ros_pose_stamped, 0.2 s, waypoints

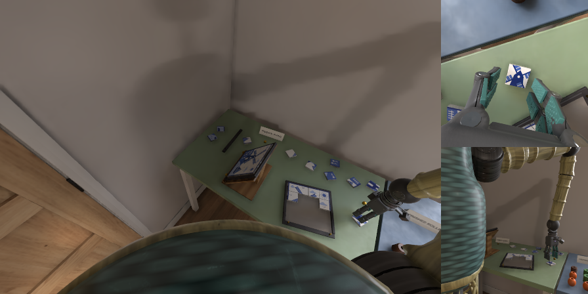R 334 -696 57, 0 0 -100, -25 97 0, 63. Camera 126 -13 883, 63 -8 -77, -12 -99 0
pose: {position: {x: 0.3337, y: -0.6960, z: 0.0570}, orientation: {x: 0.124, y: -0.992, z: 0.002, w: 0.000}}
gripper: {position: 0.0632}

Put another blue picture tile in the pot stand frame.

pose: {position: {x: 0.3339, y: -0.6962, z: 0.0559}, orientation: {x: 0.124, y: -0.992, z: 0.001, w: 0.000}}
